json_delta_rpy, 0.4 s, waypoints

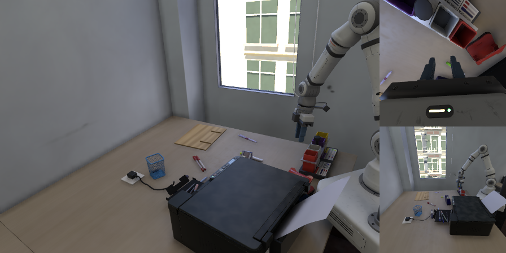R 447 70 157, -2 14 -99, -97 24 5, 33. Base. Camera -523 786 785, 88 -19 -43, -26 -96 -9

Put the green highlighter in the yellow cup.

{"arm": {"position": {"x": -0.2, "y": 112.8, "z": -57.0}, "rotation": {"roll": 10.0, "pitch": -4.4, "yaw": 36.9}}, "base": {"forward": 0.0, "left": 0.1, "turn_left": 0.0}}
